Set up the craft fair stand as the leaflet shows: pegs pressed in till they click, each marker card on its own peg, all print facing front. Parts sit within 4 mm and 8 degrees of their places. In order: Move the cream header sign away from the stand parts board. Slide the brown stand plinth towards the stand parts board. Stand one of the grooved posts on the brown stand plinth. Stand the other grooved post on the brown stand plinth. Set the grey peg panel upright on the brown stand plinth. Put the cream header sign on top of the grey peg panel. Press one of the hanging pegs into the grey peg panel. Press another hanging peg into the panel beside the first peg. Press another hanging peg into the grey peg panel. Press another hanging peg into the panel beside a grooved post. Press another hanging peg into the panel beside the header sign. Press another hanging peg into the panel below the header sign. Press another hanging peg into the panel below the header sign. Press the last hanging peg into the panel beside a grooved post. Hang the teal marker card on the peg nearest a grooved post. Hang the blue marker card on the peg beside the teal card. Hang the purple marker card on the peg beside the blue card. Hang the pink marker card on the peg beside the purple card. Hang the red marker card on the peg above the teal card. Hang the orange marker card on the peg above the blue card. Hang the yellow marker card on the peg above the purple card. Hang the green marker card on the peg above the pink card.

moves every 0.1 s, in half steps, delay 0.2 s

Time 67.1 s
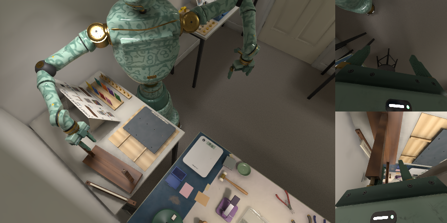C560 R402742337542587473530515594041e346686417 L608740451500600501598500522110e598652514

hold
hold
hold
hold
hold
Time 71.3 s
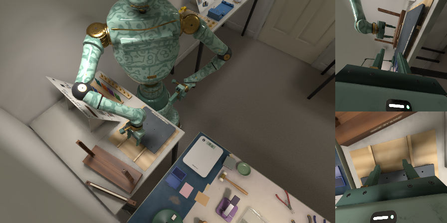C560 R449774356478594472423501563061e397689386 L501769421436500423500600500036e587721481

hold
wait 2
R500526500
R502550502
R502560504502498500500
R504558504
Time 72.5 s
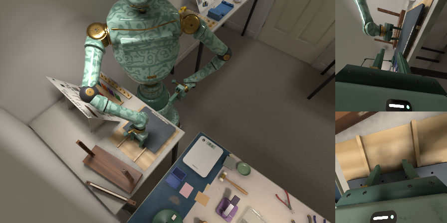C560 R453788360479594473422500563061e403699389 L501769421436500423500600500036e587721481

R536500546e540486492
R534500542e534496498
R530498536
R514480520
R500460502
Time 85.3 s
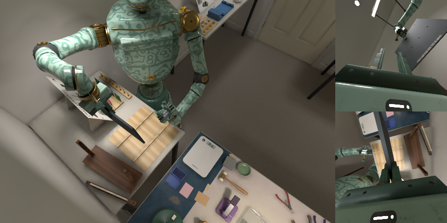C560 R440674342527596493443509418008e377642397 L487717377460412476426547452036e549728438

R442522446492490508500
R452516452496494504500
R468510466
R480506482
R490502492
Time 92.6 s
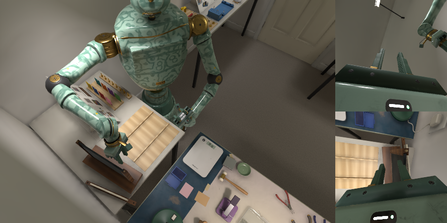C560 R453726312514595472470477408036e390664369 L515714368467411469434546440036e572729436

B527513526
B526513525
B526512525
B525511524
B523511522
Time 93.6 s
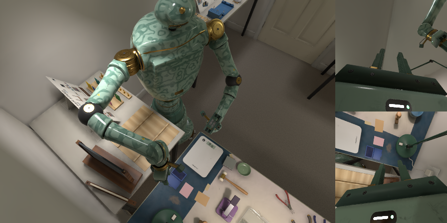C560 R503726291518595475486477404036e429664338 L554714357473411463445546430036e598729434

B507503506
B504502504
R497498501
hold
hold
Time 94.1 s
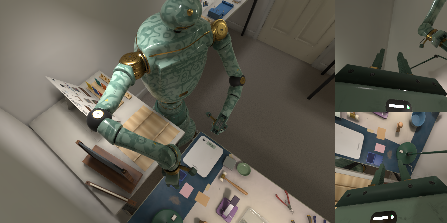C560 R511727289519595475489477403036e434664334 L560714356474411463447546428036e601729434

E492498
E470494
E437489
E404484
E382480
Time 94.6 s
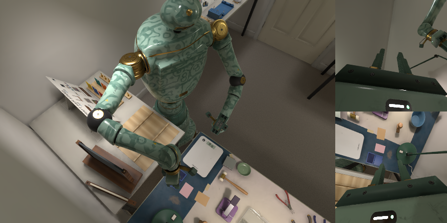C560 R511726289519595475489477403036e434664334 L560714356474411463447546428036e601729434

E376479
E387481
E414485
hold
hold
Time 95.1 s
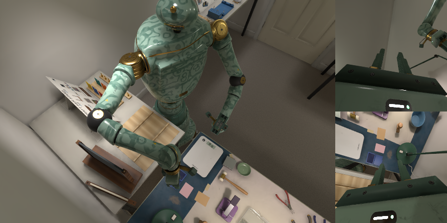C560 R510726289519595475489477403036e434664334 L560714356474411463447546428036e601729434

hold
hold
hold
hold
hold
R472502498505502497494
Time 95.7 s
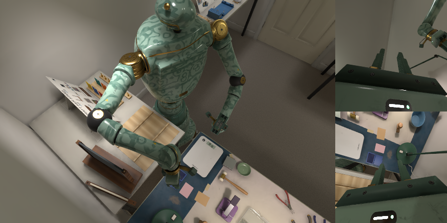C560 R510726289519595475489477403036e434664334 L560714356474411463447546428036e601729434

R441506494511504495500
R417508490513504491500
R407510488515504490500
R403512488516506492500
R403514490516506492500
R403518490515506495500
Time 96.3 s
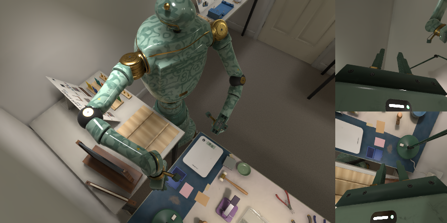C560 R492729286524596485484488402030e420668340 L560714356474411463447546428036e601729434

R403522488513508496500
R404526487512508496500
R405532489511508499500
R409542492508508503500
R413552492505510506500
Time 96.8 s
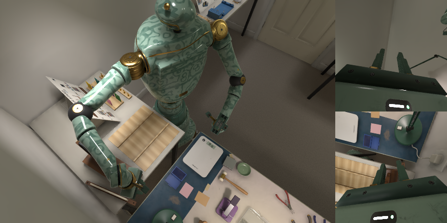C560 R465735283528596496477502403030e410671346 L560714356474411463447546428036e601729434

R420564493503510510500
R428574494500512513500
R438580497496510515500
R447582497496508515500
R465580497498506510500
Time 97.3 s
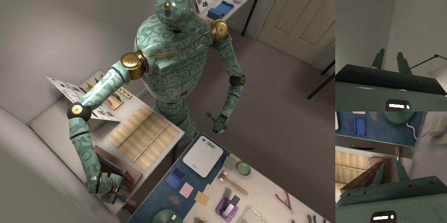C560 R444752280521598497468503405030e408676348 L560714356474411463447546428036e601729434

R484576499498504505500e523522484
R496560500
R499538498
R500522500
R500512500
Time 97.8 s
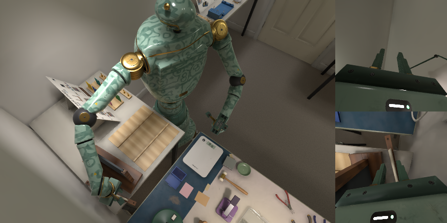C560 R438771280514599495465501406030e413682345 L560714356474411463447546428036e601729434

hold
R501502502
hold
hold
hold
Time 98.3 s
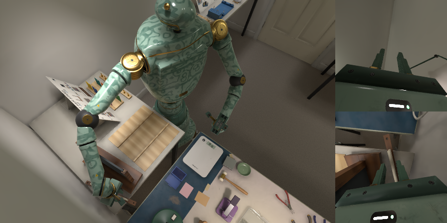C560 R438774280514599495465500406030e414683344 L560714356474411463447546428036e601729434

R500498500
hold
R502498499
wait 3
R500516500
R498532501
R498542501
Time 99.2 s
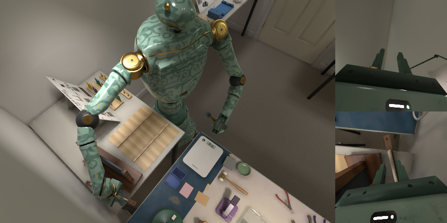C560 R438775280514599495465500406030e415684344 L560714356474411463447546428036e601729434

R497540499
R497538499498500501500
R500532500
R500518500
R500506500
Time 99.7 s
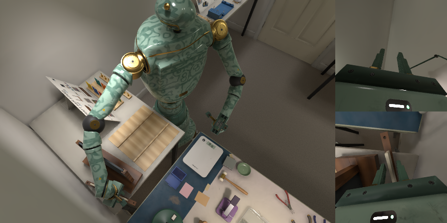C560 R438787280514599495465500406030e420691342 L560714356474411463447546428036e601729434

hold
hold
R499498503500500500470
hold
hold
R500500500
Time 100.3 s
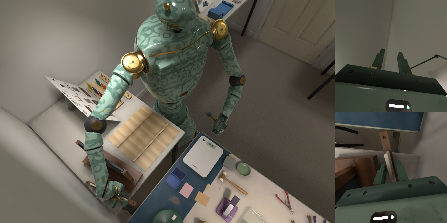C560 R438787280514599495465500406007e420691342 L560714356474411463447546428036e601729434

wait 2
R500488500
R501466502
R499444503
R500432504
R501418502
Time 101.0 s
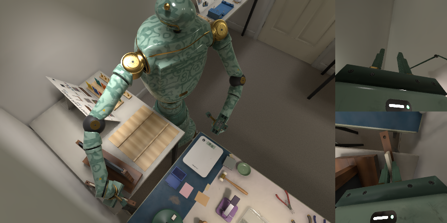C560 R438782280514599494465500406008e417687343 L560714356474411463447546428036e601729434

R503406501502500499500
R502398504
R502396504
R501396502
R503396501502498499500
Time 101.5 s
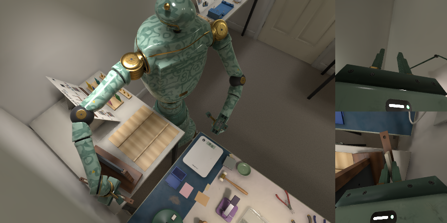C560 R437758280514599494464499407008e407676348 L560714356474411463447546428036e601729434

R503394501
R503394501
R501396511
R502402526502502499500
R503418550502506499500
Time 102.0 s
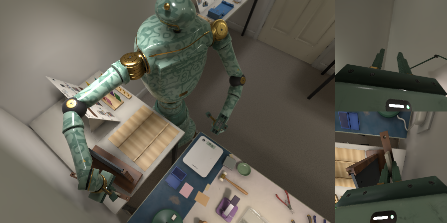C560 R438730280515599494465499406008e403670352 L560714356474411463447546428036e601729434

R505442578503510501500
R505462596503512501500
R503476604502514499500
R504488601502512499500e460530563
R503500595503510501500e469534558 Le504506503
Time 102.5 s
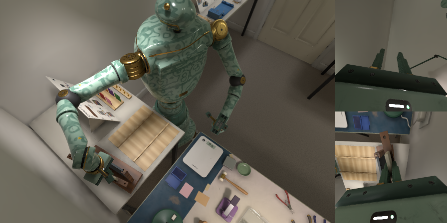C560 R438713298514599492457499410008e392672366 L560714356474411463447546428036e601729434

R504512570504508500500
R502522535
R501524511
R501518502500500500500
R501510502
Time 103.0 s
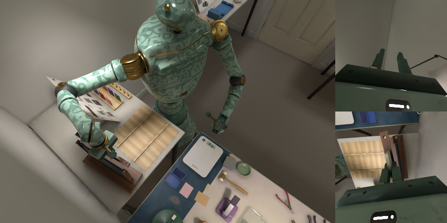C560 R438716315513599492450500413008e386677376 L560714356474411463447546428036e602729434

R499504503
hold
hold
hold
hold
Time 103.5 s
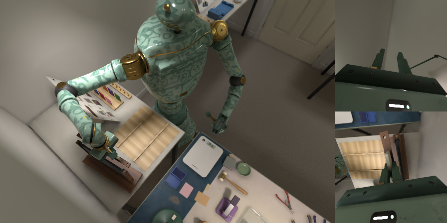C560 R438718315513599492450500413008e386677376 L560714356474411463447546428036e602729434

R490496485501502502500
R479496470502502504500
R479498470502502504500
R485502479500502504500
R492504488
R496508497501500502500
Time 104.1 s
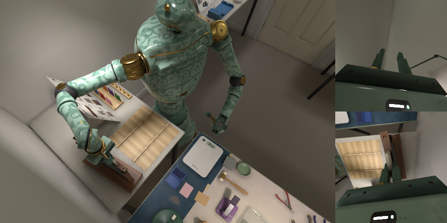C560 R434718309511599493449500414008e388676373 L560714356474411463447546428036e602729434

R500510500501500502500
R501510502501500502500
R501510502
R501508502
R498510501500500500500
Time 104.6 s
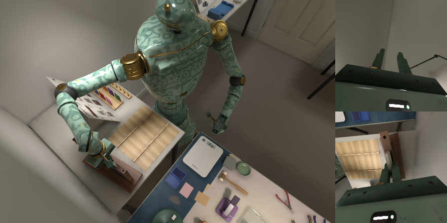C560 R434720309510599493449499414008e388676373 L560714356474411463447546428036e602729434

R498512501500500500500
R496512502499500498500
R496514502
R498516501498500496500
R497518499
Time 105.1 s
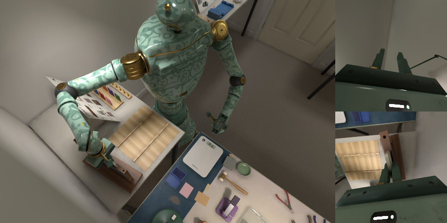C560 R434721309512599492449499414008e387676374 L560714356474411463447546428036e602729434

hold
hold
hold
R498508501
R498498501
R500490500
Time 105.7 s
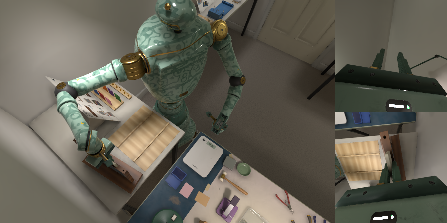C560 R434721309513599491449499414008e387676374 L560714356474411463447546428036e602729434

R503480501
R506478508
R507484514
R510494520
R511502521e497510508 Le498500501
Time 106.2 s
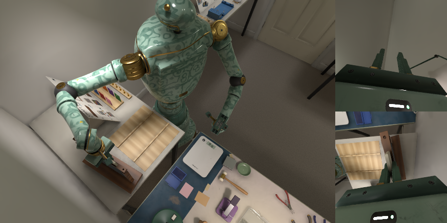C560 R435717311513599491449499414008e387676375 L560714356474411463447546428036e602729434

R509504518
R506504513
R504502507
R502500504
hold
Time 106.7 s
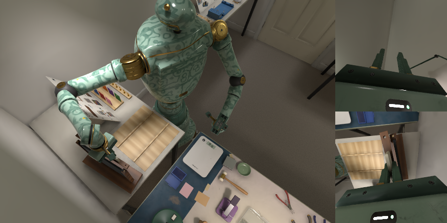C560 R437718314513599491449499414008e386678376 L560714356474411463447546428036e601729434

hold
hold
R491498487501498502500
R484498472502498504500
R486500476500500504500
R490504485500500504500
